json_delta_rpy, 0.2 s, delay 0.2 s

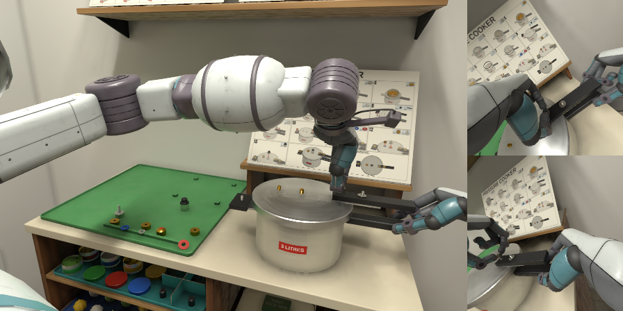R 827 -321 109, -21 80 -57, 97 25 0, 10, tips 22 37 153, 23 81 154, 9 55 78. L 797 -192 167, 0 1 -100, -99 -17 0, 2, tips 24 -41 133, 27 -71 136, 9 -55 81. Base. Camera 137 -352 455, 79 52 -32, 56 -83 1

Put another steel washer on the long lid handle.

{"right": {"grip": 0.00}, "left": {"position": {"x": 0.0, "y": -1.8, "z": -0.2}, "grip": 0.00}}
